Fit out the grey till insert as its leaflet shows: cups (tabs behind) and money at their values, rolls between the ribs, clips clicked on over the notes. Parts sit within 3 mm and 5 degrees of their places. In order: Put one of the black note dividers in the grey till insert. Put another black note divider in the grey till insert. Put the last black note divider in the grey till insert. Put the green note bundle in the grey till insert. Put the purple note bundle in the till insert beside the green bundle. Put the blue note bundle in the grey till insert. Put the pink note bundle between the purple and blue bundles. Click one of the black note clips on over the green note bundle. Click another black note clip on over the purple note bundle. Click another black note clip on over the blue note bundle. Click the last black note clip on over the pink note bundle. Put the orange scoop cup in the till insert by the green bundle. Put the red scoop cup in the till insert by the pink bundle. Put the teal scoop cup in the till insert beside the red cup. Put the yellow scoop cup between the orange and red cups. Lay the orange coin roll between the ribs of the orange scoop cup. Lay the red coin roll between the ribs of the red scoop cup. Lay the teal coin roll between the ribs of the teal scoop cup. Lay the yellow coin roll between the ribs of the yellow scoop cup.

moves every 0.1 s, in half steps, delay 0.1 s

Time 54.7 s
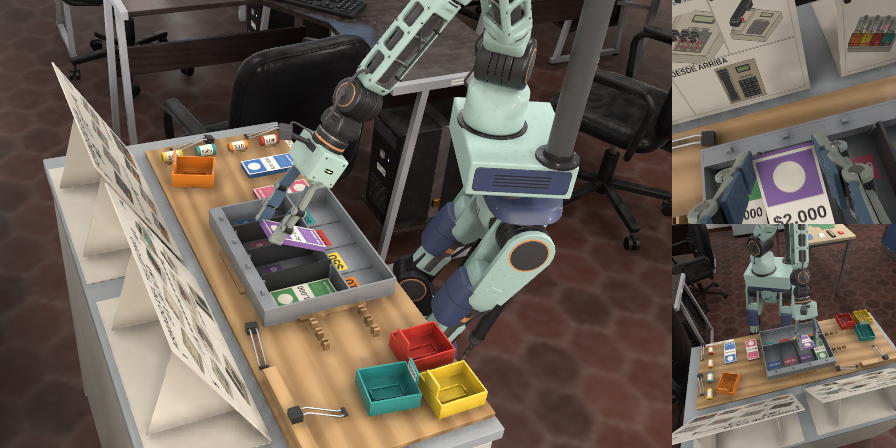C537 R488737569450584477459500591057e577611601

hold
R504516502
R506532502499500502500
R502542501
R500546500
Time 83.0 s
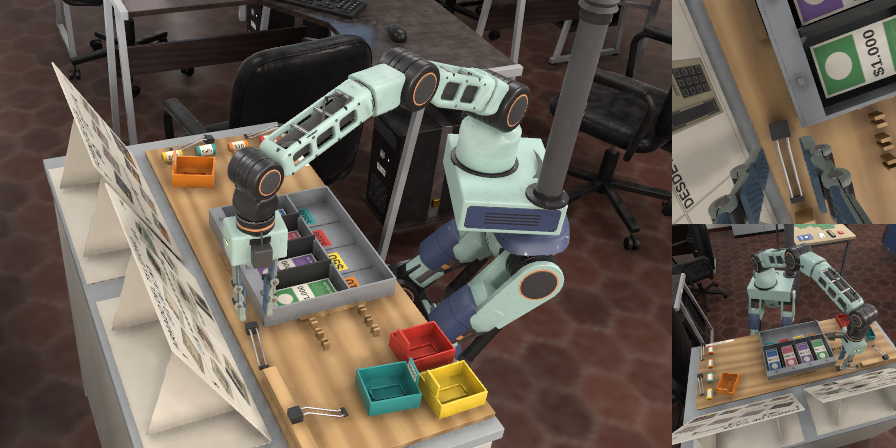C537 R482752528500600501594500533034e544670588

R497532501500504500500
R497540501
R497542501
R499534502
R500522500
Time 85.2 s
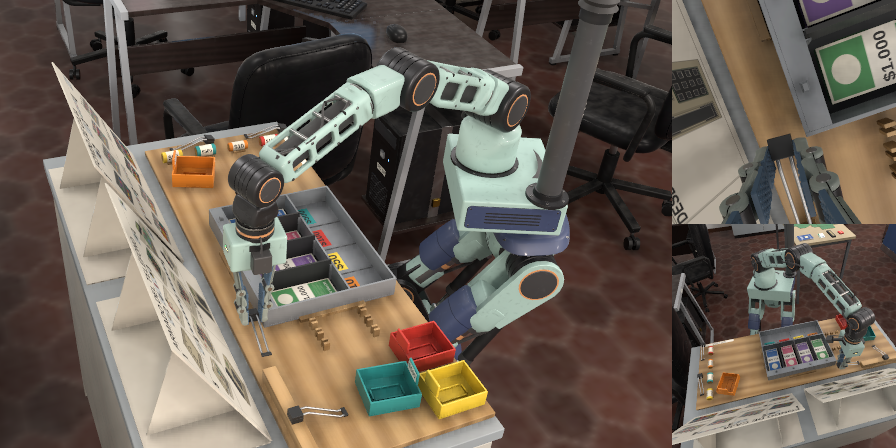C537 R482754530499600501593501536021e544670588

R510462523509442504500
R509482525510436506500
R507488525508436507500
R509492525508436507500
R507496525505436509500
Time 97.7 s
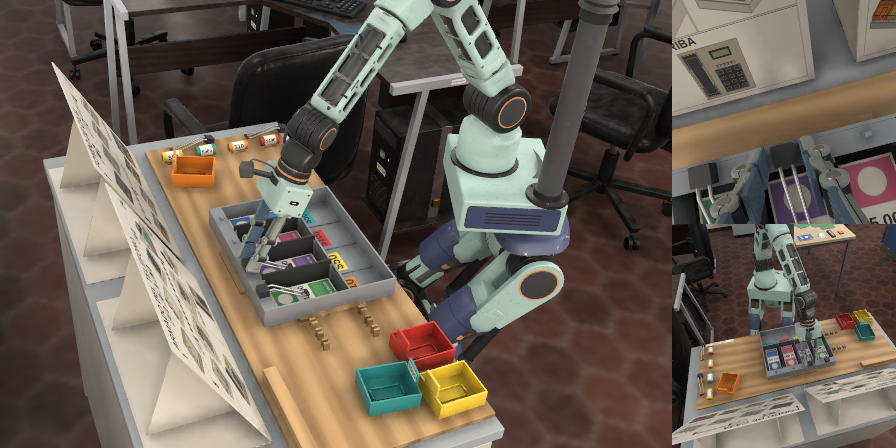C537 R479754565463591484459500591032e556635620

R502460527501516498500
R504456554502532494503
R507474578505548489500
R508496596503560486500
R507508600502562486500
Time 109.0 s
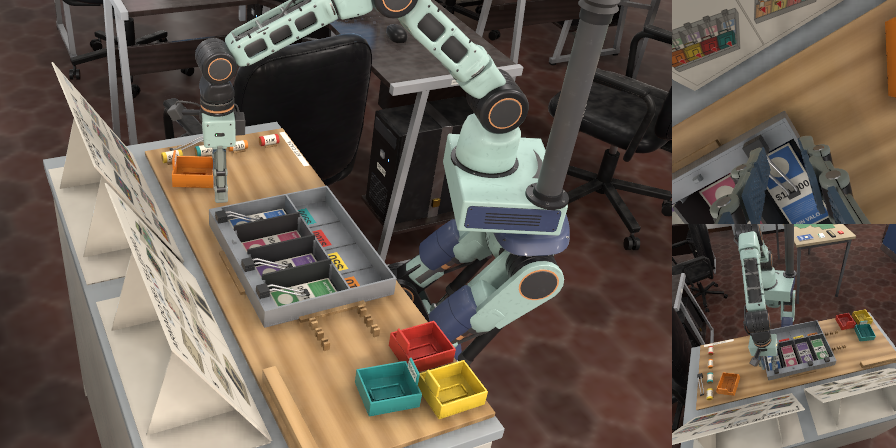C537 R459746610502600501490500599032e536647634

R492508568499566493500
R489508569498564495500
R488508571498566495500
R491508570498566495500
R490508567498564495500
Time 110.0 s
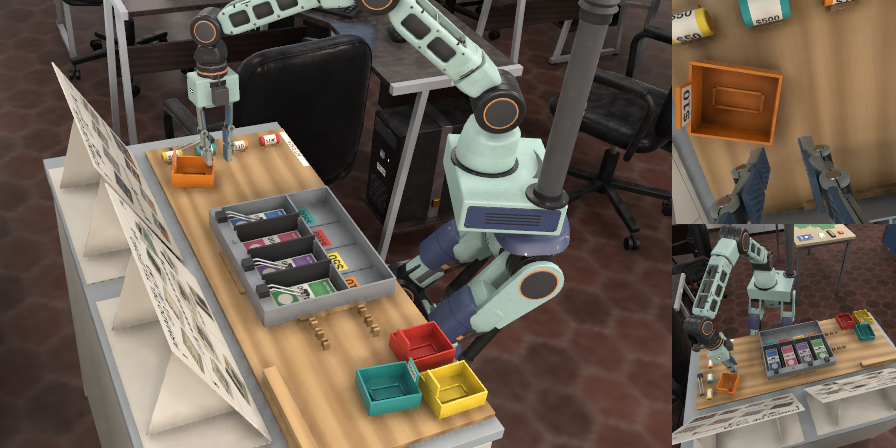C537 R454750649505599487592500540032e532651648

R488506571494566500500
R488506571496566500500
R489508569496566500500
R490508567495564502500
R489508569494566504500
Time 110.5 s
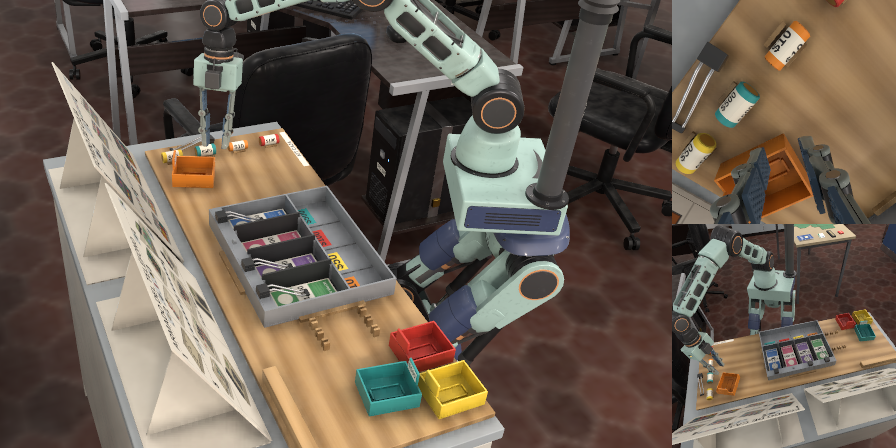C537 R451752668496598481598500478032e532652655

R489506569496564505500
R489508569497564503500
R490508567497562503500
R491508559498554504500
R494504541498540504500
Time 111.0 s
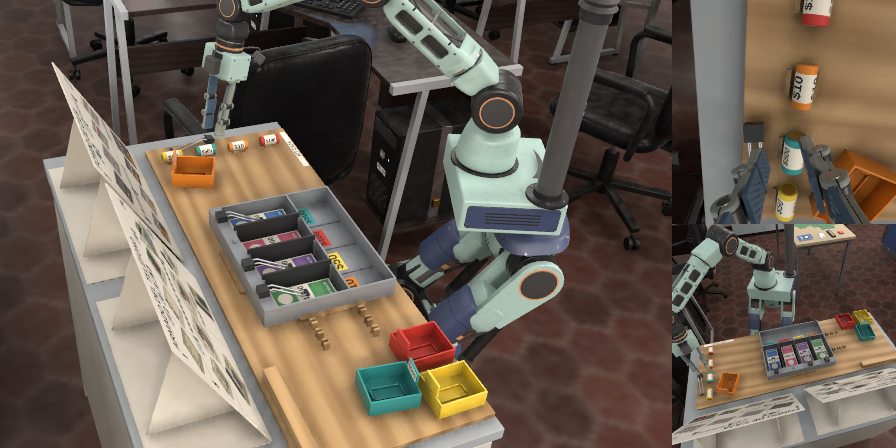C537 R448754687481597483567500425032e532652660

R495502522498524504500
R497500512
hold
hold
hold
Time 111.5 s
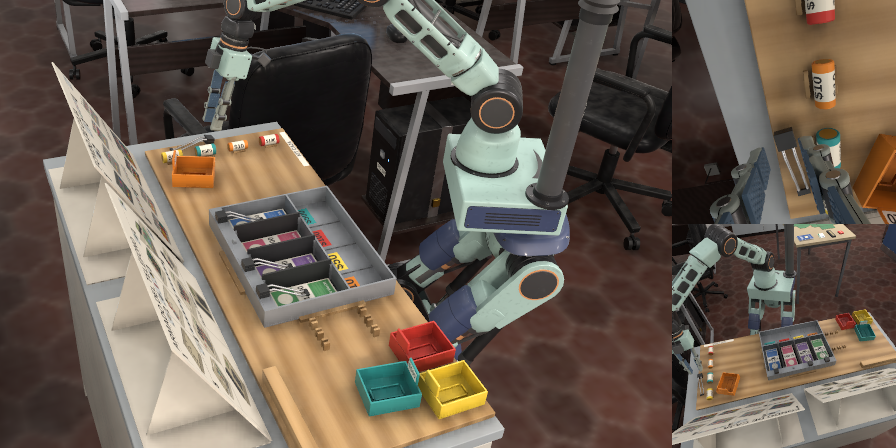C537 R447755693476596487550501413032e532652661

R497518497501498498500
R496536494501494498500
R492546493
R491542494
R493528497
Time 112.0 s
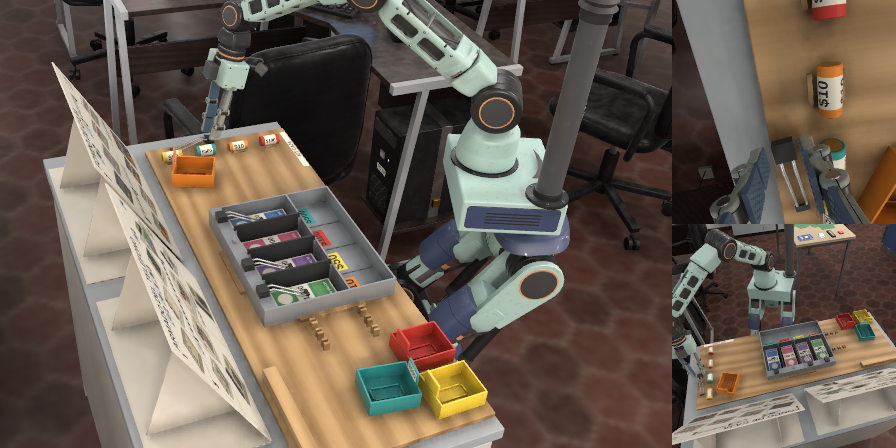C537 R446762692477596486553500415032e530655661

R496512498
hold
hold
R500500500500500500480
hold
hold
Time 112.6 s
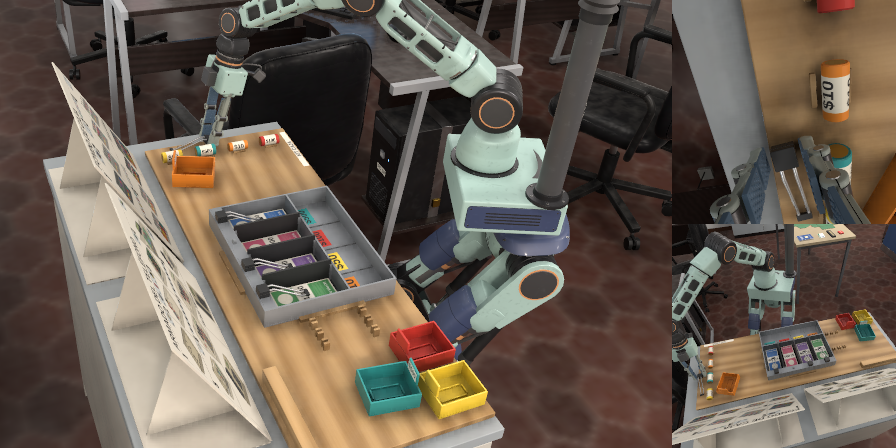C537 R445765691477596486553500415031e528657662

hold
hold
hold
hold
hold
R500482500
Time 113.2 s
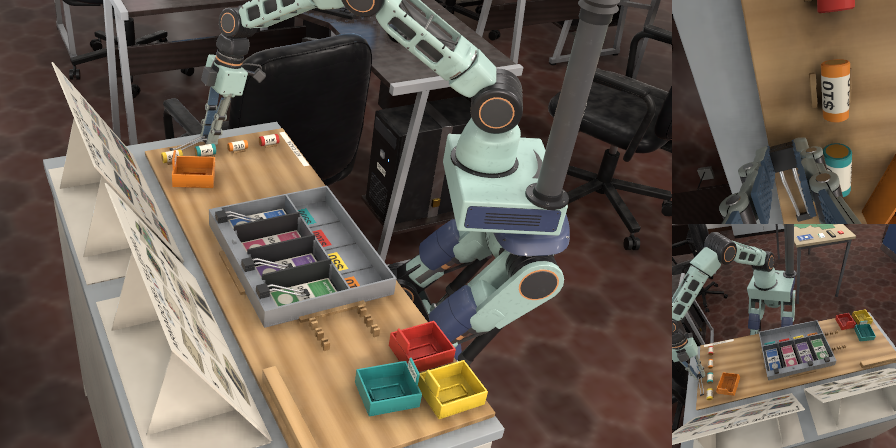C537 R445765691477596486553500415021e528657662

R500460500
R501430498
R501412492500494500500
R507416466501474498500
R513436441502454496500
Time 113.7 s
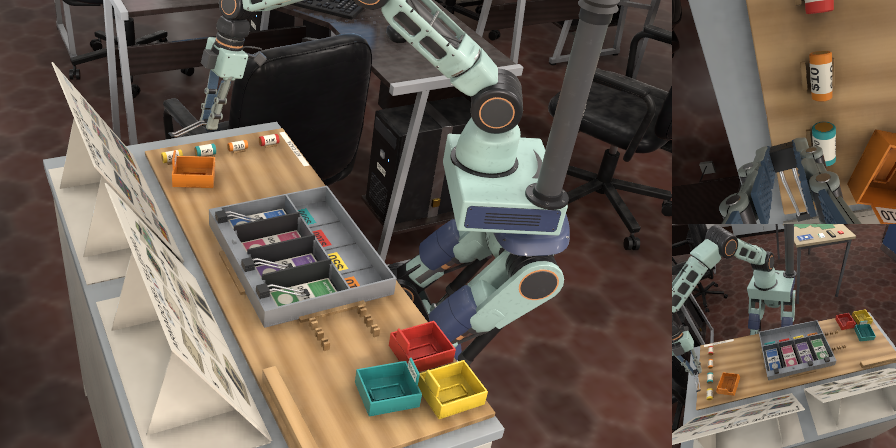C537 R445751691477596486554501416021e532652660

R518468425504442495500
R518488419504436495500
R519500415504434495500
R519502417504434495500
R519500415505434498500
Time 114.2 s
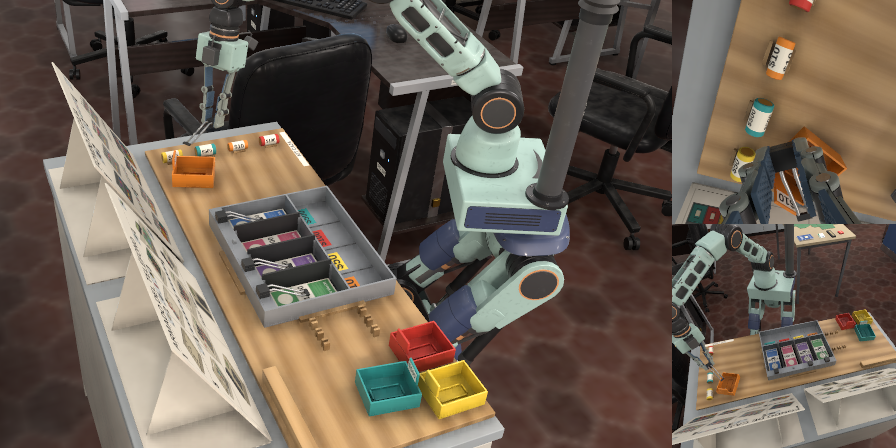C537 R450742671490598481589501455021e535647655

R519500417505434498500
R519500417505434498500
R518500419504436500500
R519500417504436502500
R519500417504434502500
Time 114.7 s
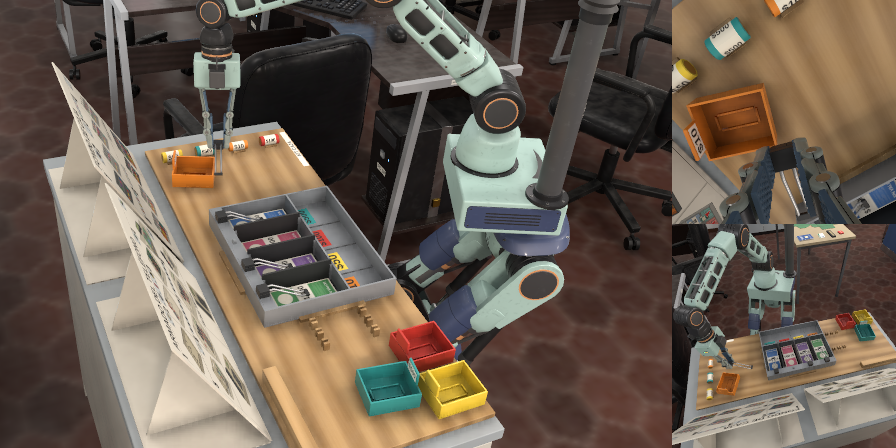C537 R455743649503599484599500516021e536647647

R519500417506434502500
R518500419506436502500
R519500417504436502500
R518500419503436503500
R519500417502434505500
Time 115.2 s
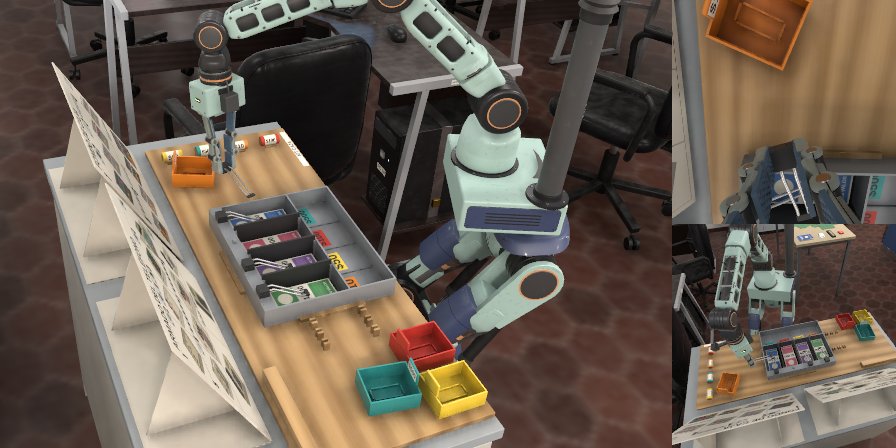C537 R460742626508599493571499571021e537646638

R519500417502436505500
R519500417502436505500e506498479
R519500417500434506500
R518500419500434506500
R516502418500436506500
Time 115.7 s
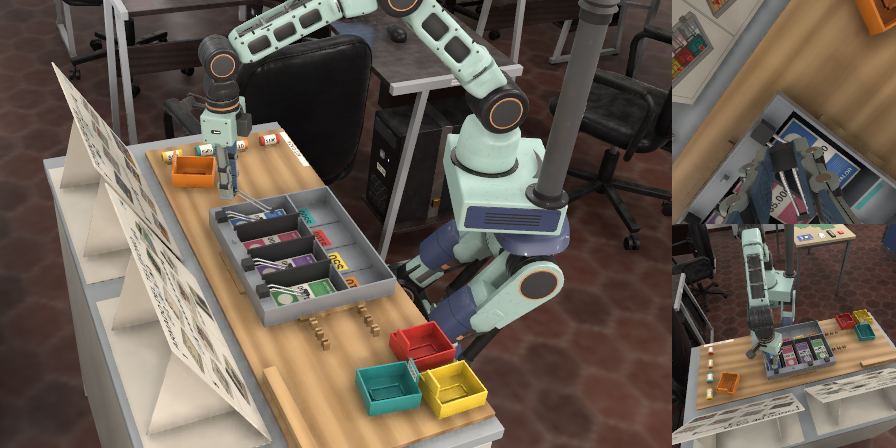C537 R465743603505600500515499599021e539645631

R516512418498438506500
R516522424498440506500
R512530449498460504500
R505534476497482501500
R503522493498494499500
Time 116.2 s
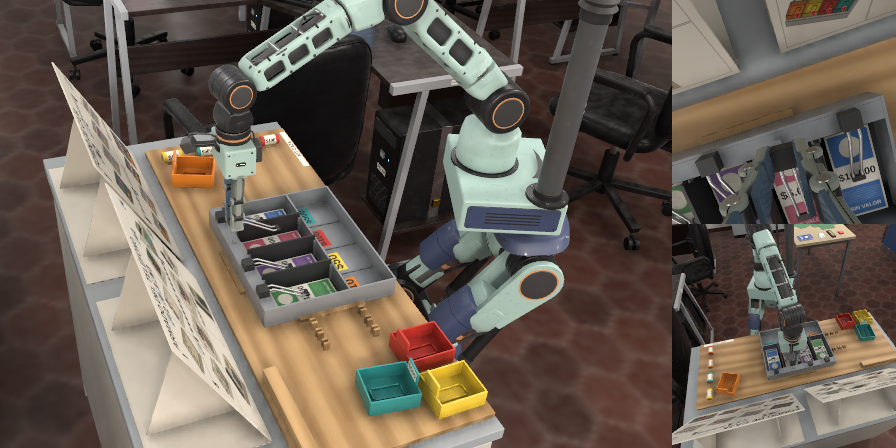C537 R469747583500600501462499593021e539647624

hold
R500500500
R499500502500500500500
R499502502
R500508500
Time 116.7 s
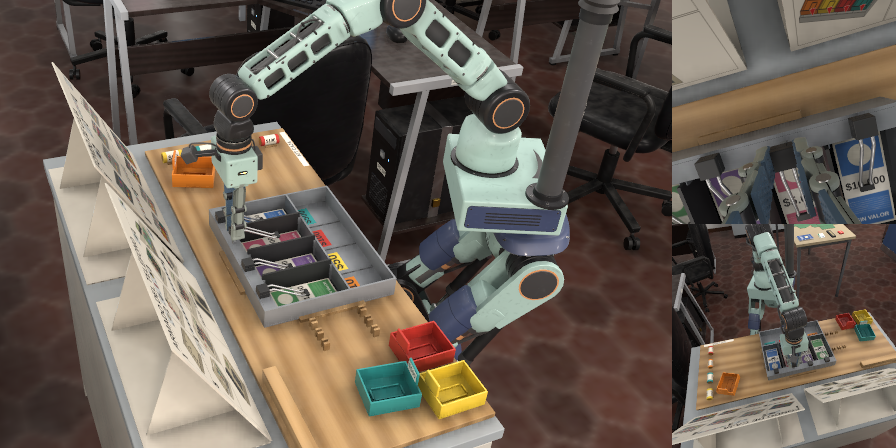C537 R469750582500600500460500592021e538648624

R497514501499500502500
R497516501
R499514502
R500516500
R500518500
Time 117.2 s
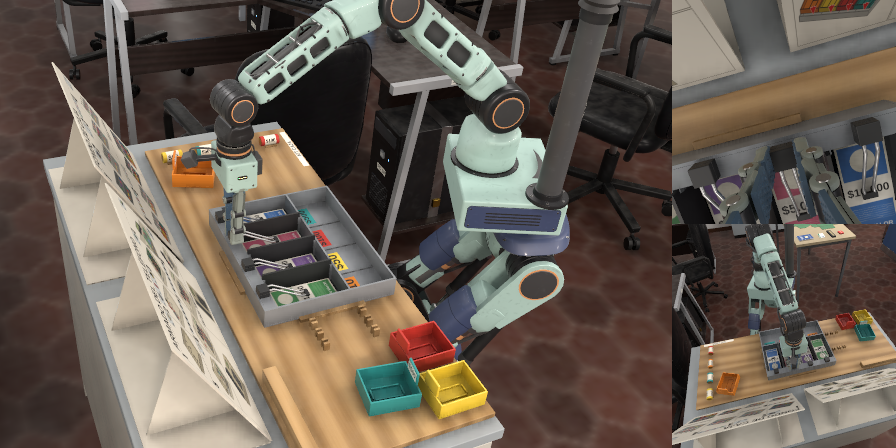C537 R469753583499600500460500591021e538648624

R500518500
R500520500
R500524500
hold
R500516500
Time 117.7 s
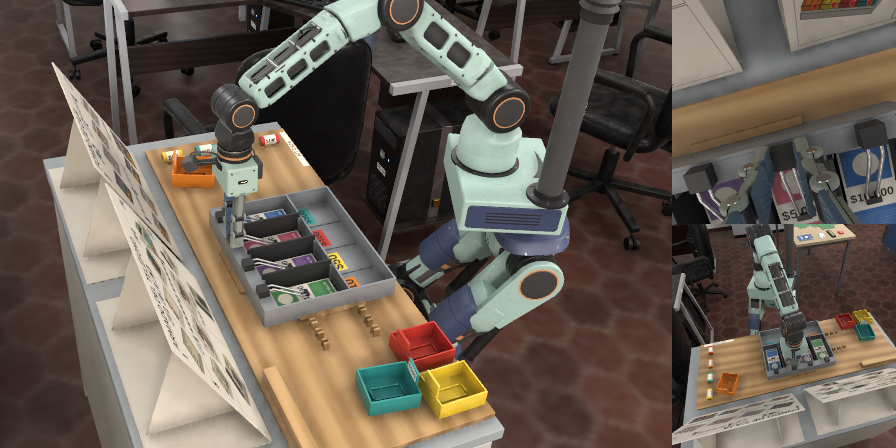C537 R469755582499600500460499591021e537649624

R500508500
R500502500
R500498500
hold
hold
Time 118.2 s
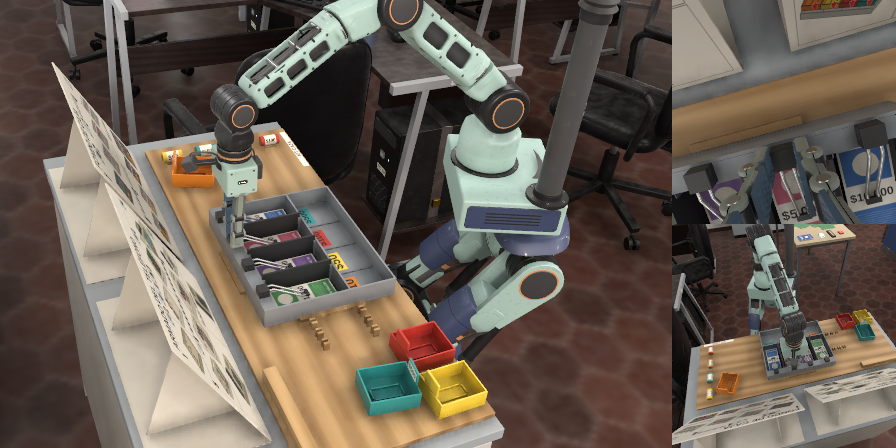C537 R469755582499600500460499591021e537649624

R500498500500500500511
hold
hold
hold
R500492500
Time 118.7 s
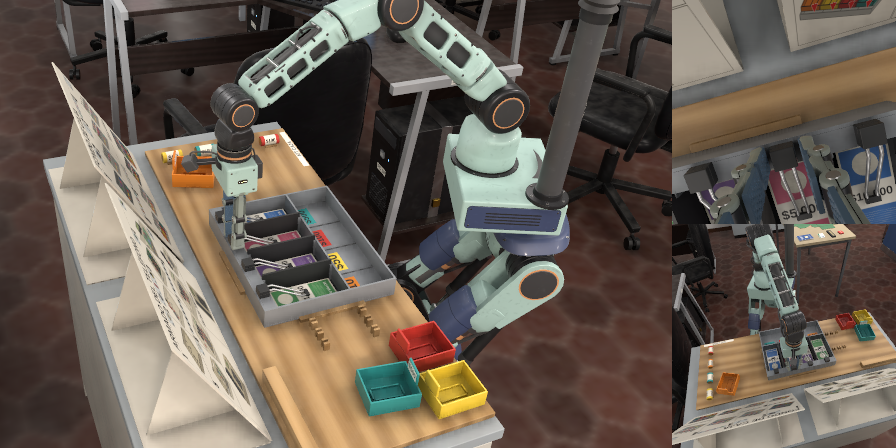C537 R469755582499600500460499591032e537649624

R500478500
R493464512500494500500
R482454534500484500500
R468460556500472500485
R456478577501462498500
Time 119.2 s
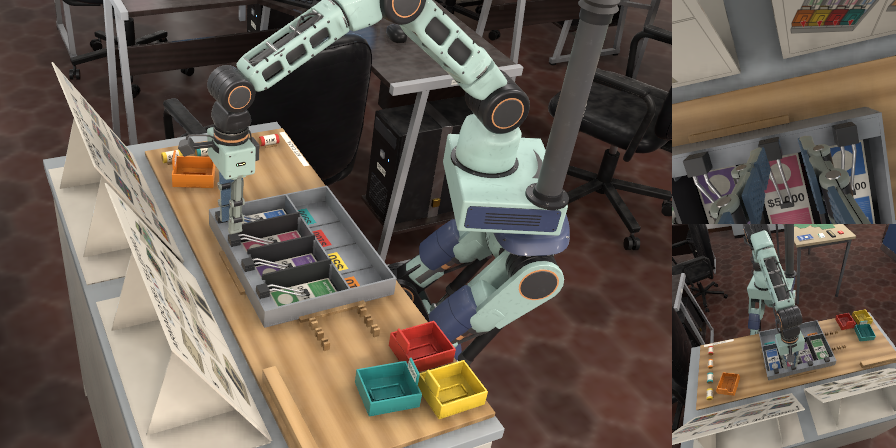C537 R466746587499600500452499588032e539647626

R449496589501456498500
R448502591500456500500
R447502593500454500500
R449500589500454500500
R447502593500454500500
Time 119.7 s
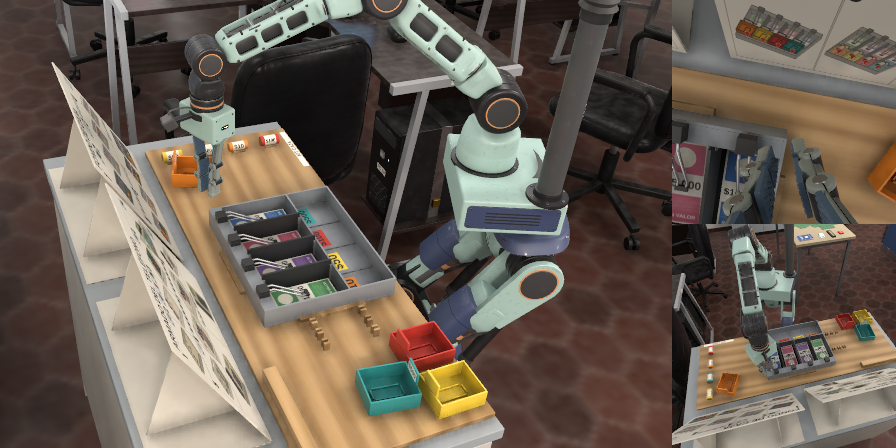C537 R452745611500600500420500561017e532651639

R448500591499454502500
R448500591501454503500
R448500591502456501500
R449502589500456500500
R448502591502456501500
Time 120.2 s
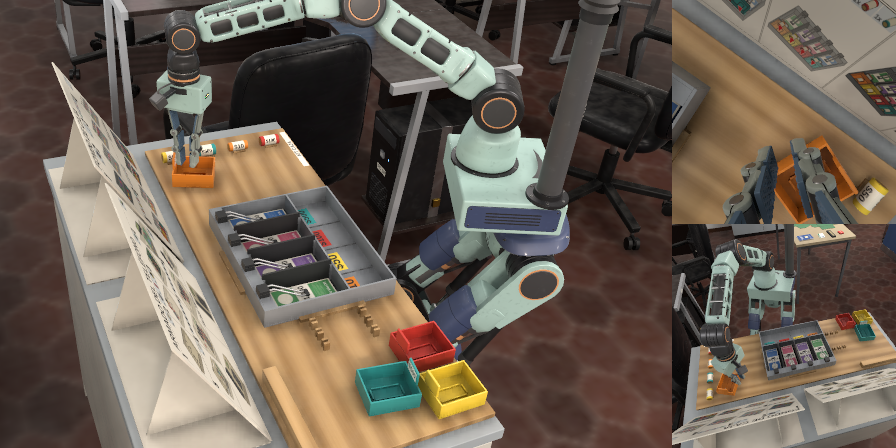C537 R438744637500600500402500522017e524661650

R456502577501462503500
R470502553501472503500
R483500532502484501500
R491500511500494500500
hold
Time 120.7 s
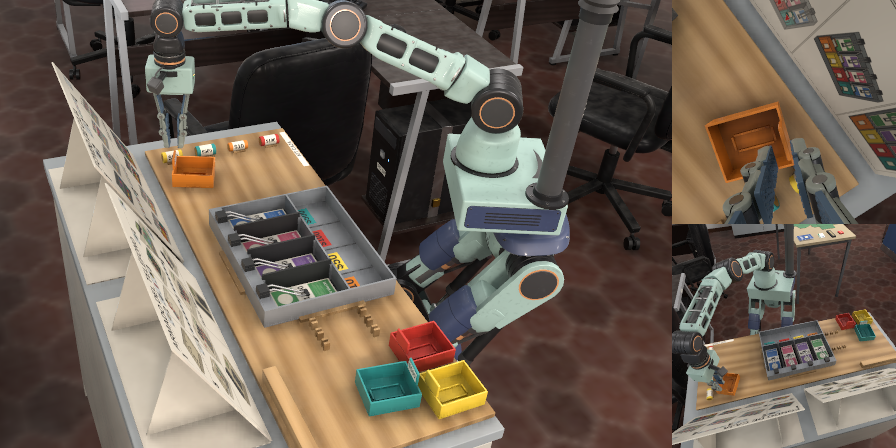C537 R430745652500600500400500495017e518675656

hold
R500500500502500501500
hold
hold
R501518498
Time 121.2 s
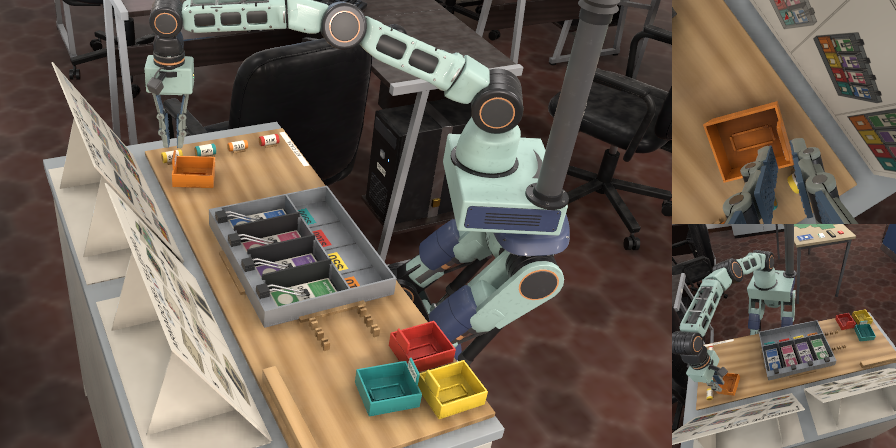C537 R429745652499600501400500495017e517676655

R501536498501500498500
R500546500
R498544499
R500530500
R500514500
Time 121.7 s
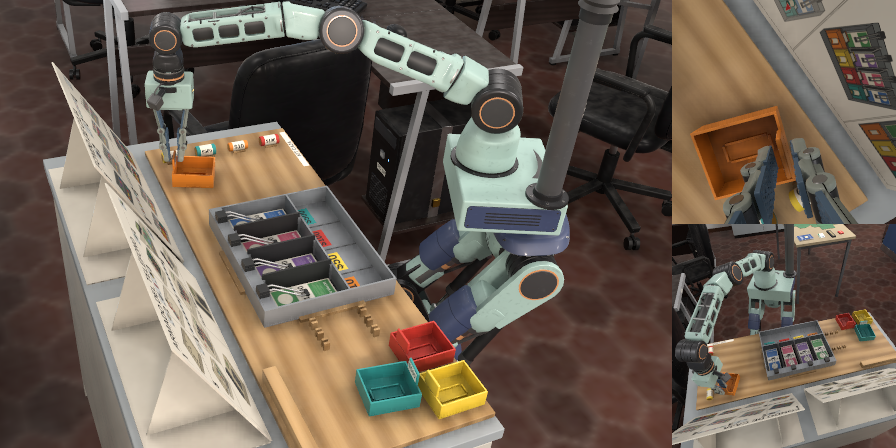C537 R429754652500600501400501495017e516678656

hold
hold
hold
R500500500500500500483
hold
hold
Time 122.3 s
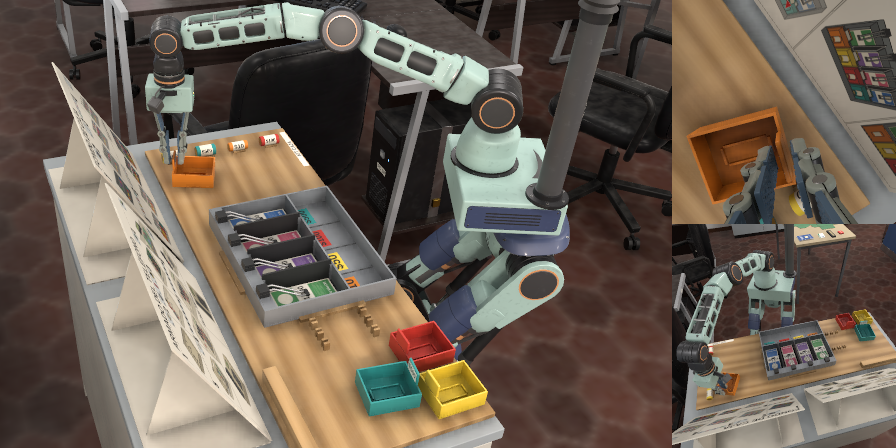C537 R429755652500600501400500495015e516678656

hold
hold
hold
hold
hold
R500480500
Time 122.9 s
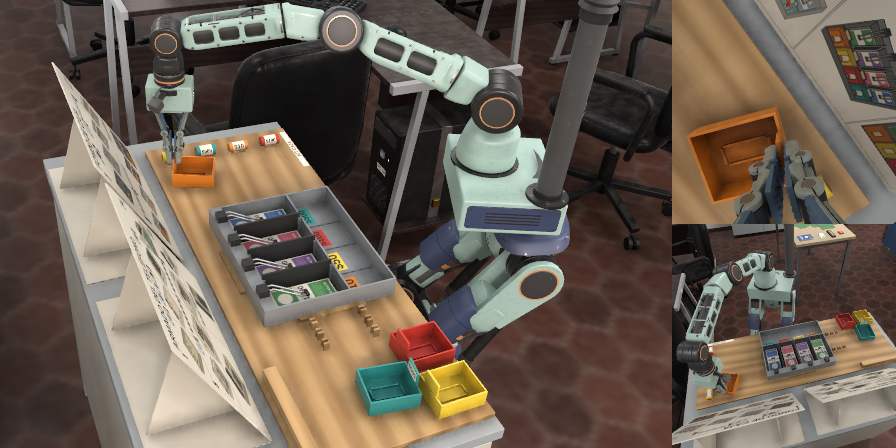C537 R429755652500600501400500495004e516678656

R503458499
R512430487500498500500
R526418474
R549440453501494498500
R568472435499492497500
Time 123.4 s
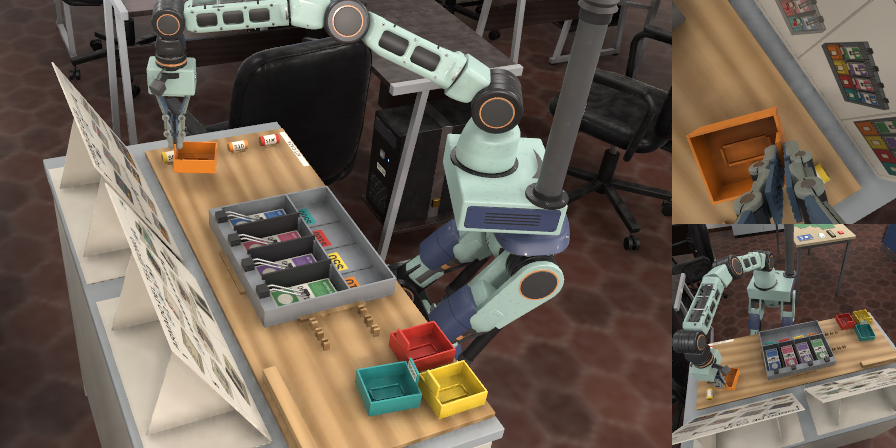C537 R432742649500600501400500494004e520670655

R578492426499492497500
R580496425499492497500
R582498421500490496500
R581500423500490496500
R578500424500492496500
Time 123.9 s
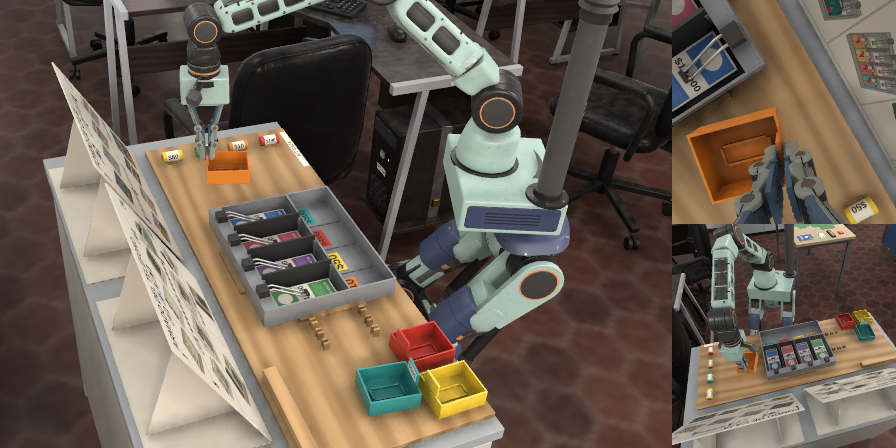C537 R453739629501600501401501486004e534649652

R578498424500492496500e536464485
R578498424501490498500e535468484
R580500425499490497500
R581498423500490496500
R580498425500492496500
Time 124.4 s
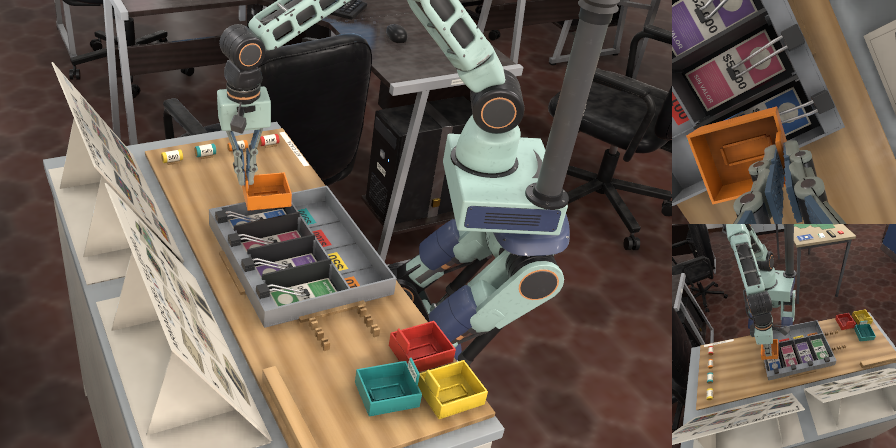C537 R474739608502600502403503477004e545638646

R578500424502492496500
R581500423501490498500
R579498422499490497500
R578498426499492497500
R578500426500492496500
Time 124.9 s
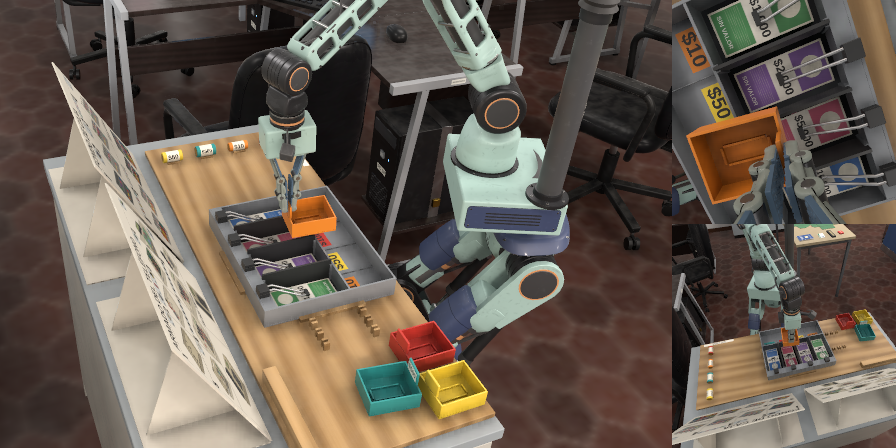C537 R496739587504600503405505469004e553633639

R581500423502490496500
R578500426501490498500
R576502430499492497500
R557504445499494497500
R536508465
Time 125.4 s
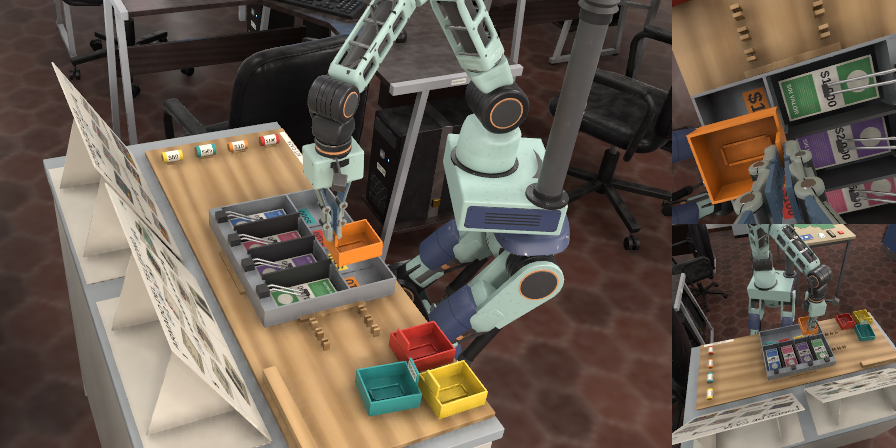C537 R518739567506600504408506461004e557632630

R517506485
hold
R500500500
hold
R498502499
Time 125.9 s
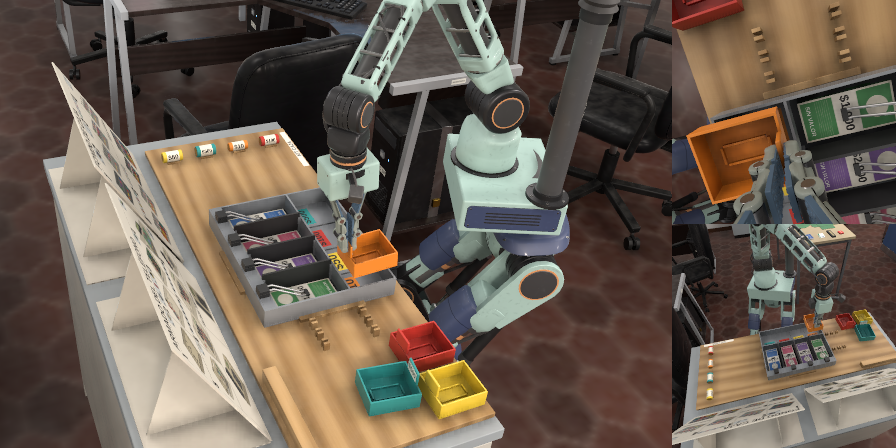C537 R523740562506600503409507460004e557632628

R497514501
R495528502
R496528500
R498518499
R498508499
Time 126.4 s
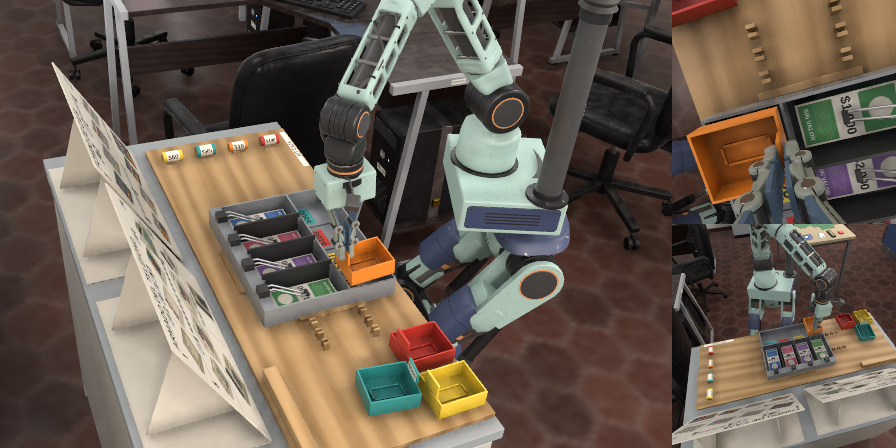C537 R522745562506600503409507460004e555634627

R496506498
R496508498499498502500
R500514500
R501522503498500506500
R503528503497500507500
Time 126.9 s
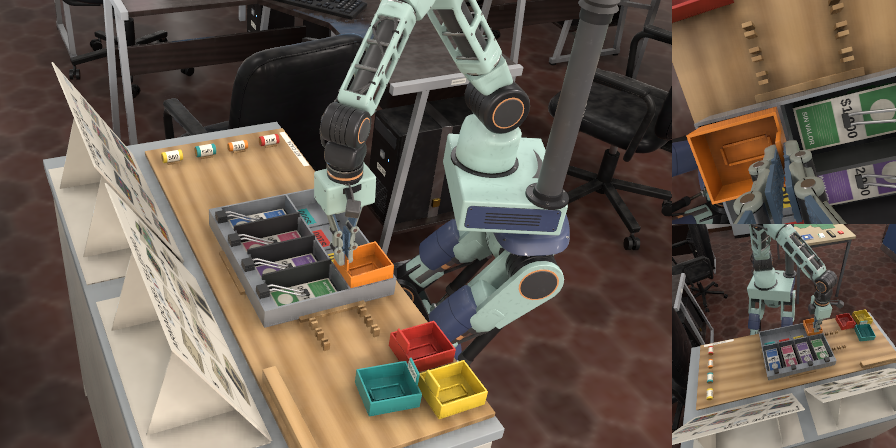C537 R521748562505600503409506459004e554634626

R504526502495500507500
R504524500496500505500
R502518501498500504500
R502510501
hold
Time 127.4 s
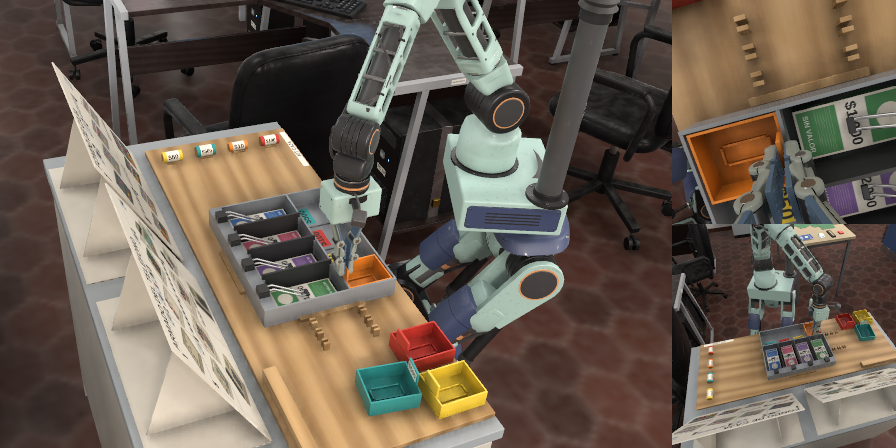C537 R522755562500600500409500459004e555634626

hold
R500502500500500500510
R500502500500500500509
hold
hold
R500496500
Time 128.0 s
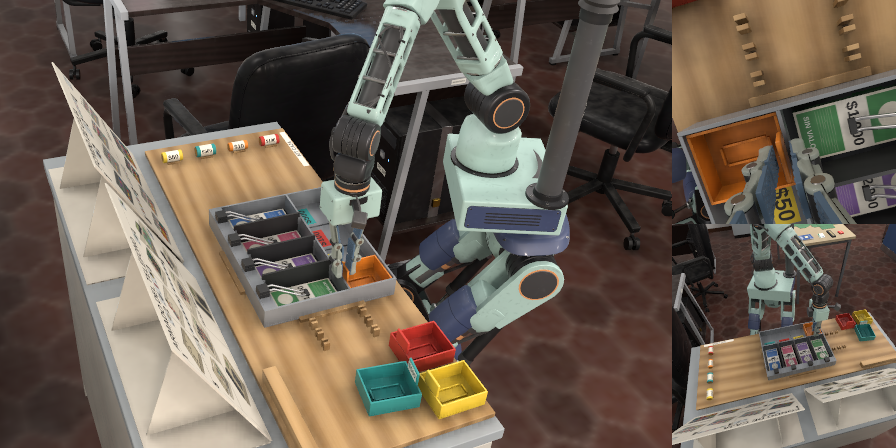C537 R522755562499600500409500459015e555634626

R500484500
R501470498
R508454486
R520448467500500500503
R534464443
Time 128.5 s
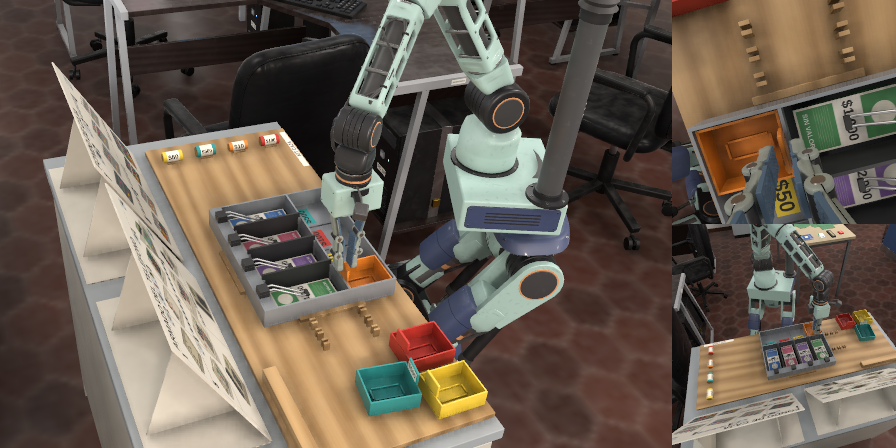C537 R523749561499600500409500459015e558632627

R543488427
R549500416500498500500
R550504415500498500500
R548506418
R549508416
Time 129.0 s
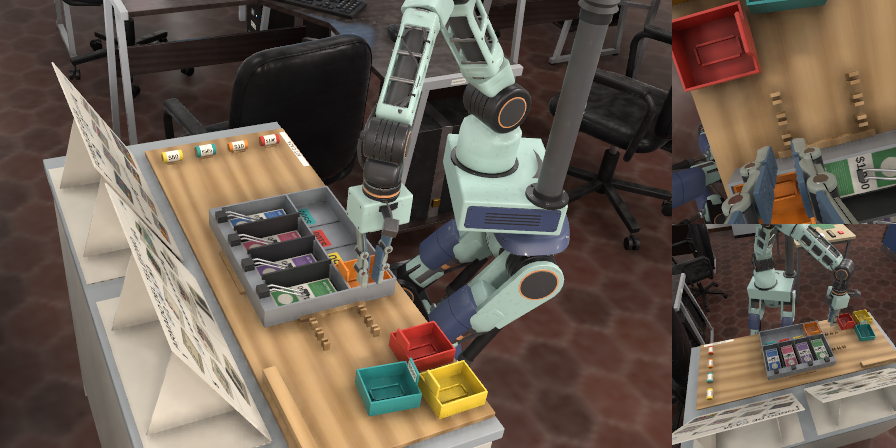C537 R534744542499600501409500458018e558635616

R548506418500498500500
R544506425
R532504442
R521502463
R509500482
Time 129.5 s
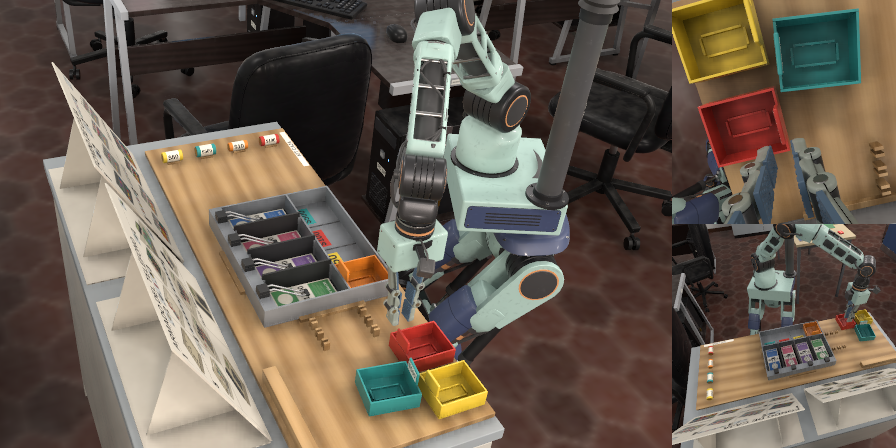C537 R546746521499600501409500458018e559644601

hold
hold
R499500502
R500504500
R500516496
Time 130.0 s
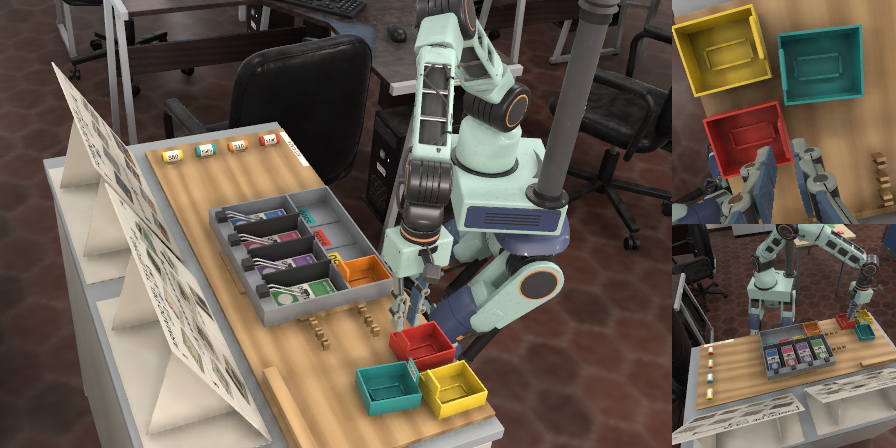C537 R547746519499600501409500458018e559644599

R499530491500504500500
R501540492
R502542496
R500530500
R499512502
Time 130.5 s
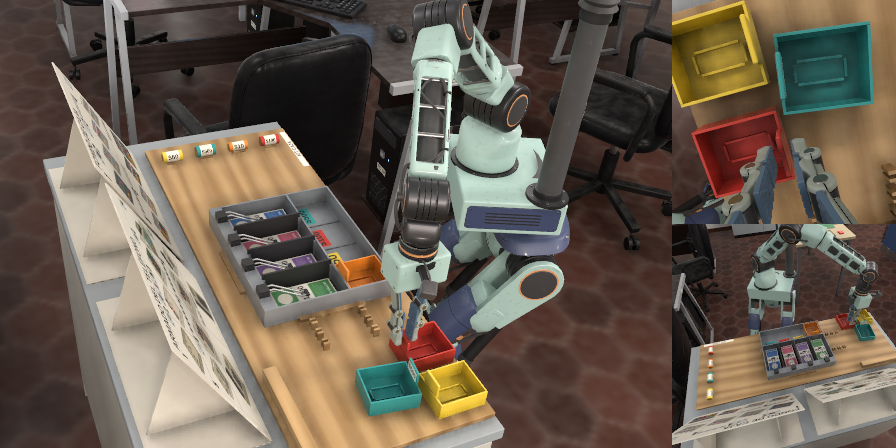C537 R548754517499600501409500459018e558648596

hold
hold
hold
R501500498500500500482
hold
R500500500
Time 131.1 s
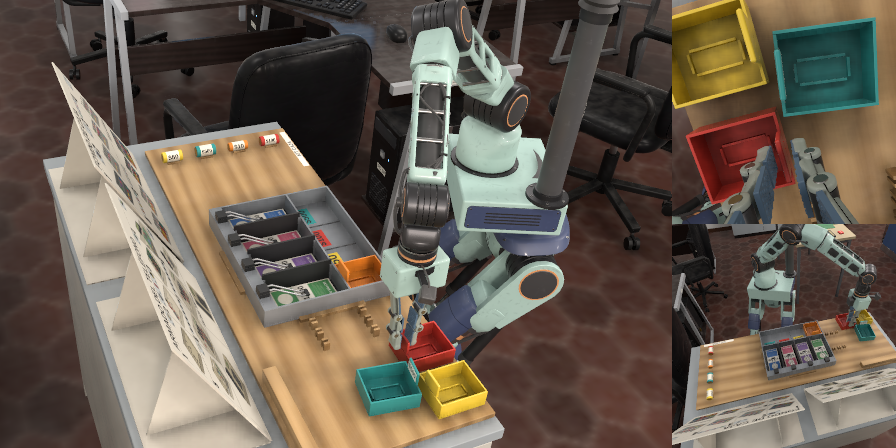C537 R547756517499600501409500459017e558648596

hold
hold
hold
hold
hold
R500482500
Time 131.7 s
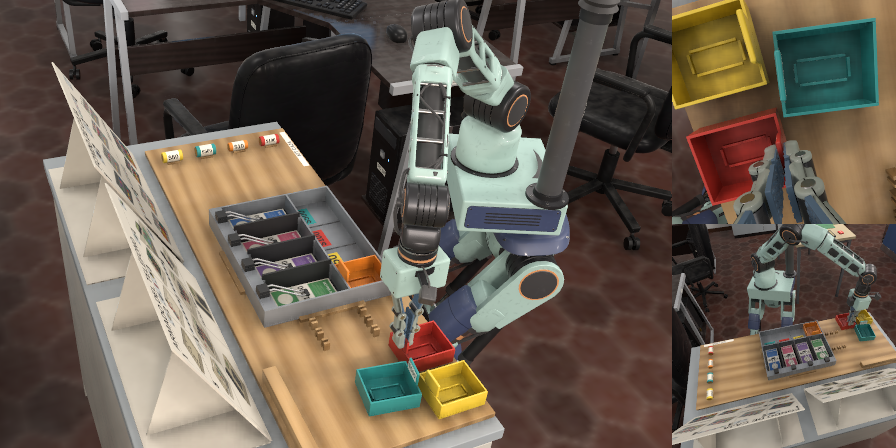C537 R547756518499600501409500459004e558648596

R500462500
R498434504
R495416511501500498500
R483420536
R465446564501500498500
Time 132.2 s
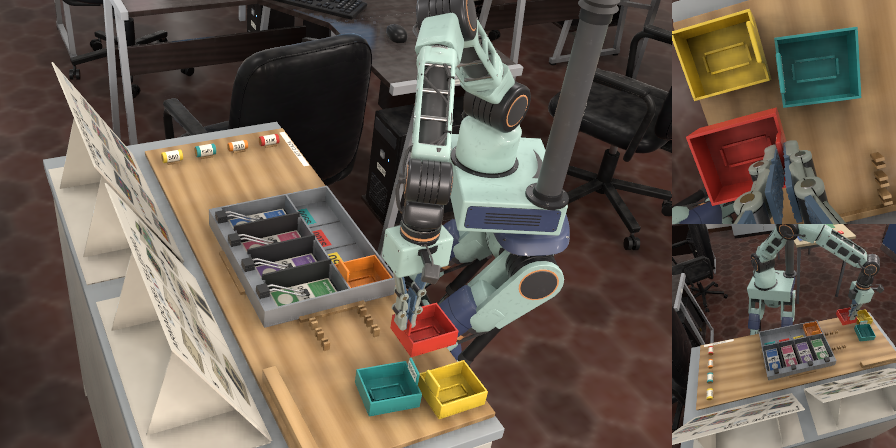C537 R547743518500600500409500459004e560643600

R456472581
R454490587502500496500
R452498591
R452498591503500497500
R452498593
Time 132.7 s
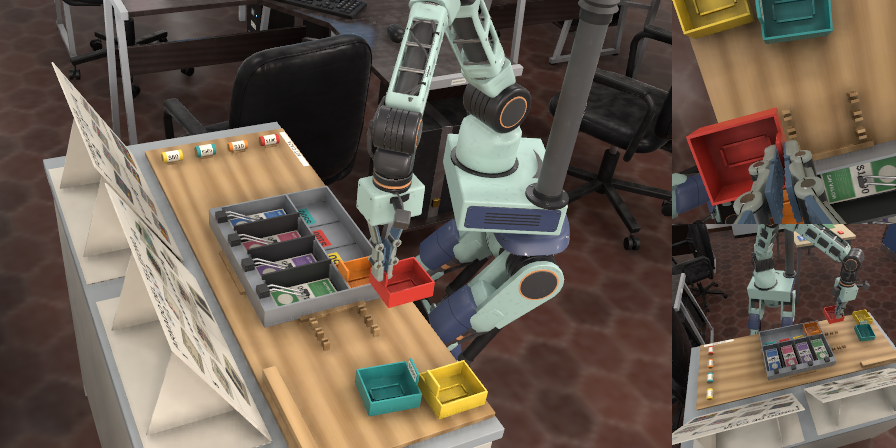C537 R536735540501600500409501459004e561633617

R452498591
R452498591503500499500
R453498589503500497500
R452498593
R452498591
